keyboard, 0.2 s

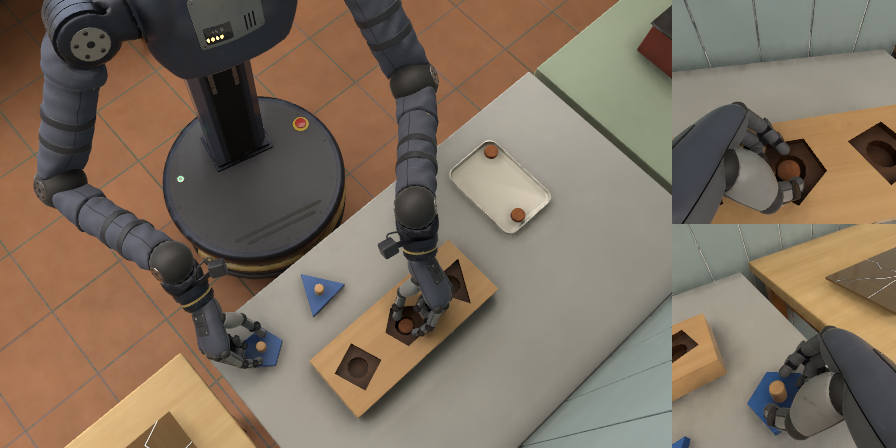R -139 1224 242, 70 71 -7, -9 0 -100, 20, tips 15 23 124, 15 71 125, 6 44 75, -10 40 67, -22 39 60. L 131 1214 285, -38 82 -43, -75 0 67, 17, tips 16 -25 124, 15 -69 125, 7 -45 65, -10 -41 58, -22 -41 53. Base. Camera 1254, 0 93 36, 100 0 0

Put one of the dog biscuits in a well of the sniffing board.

L> z2 thumb 0 1 0
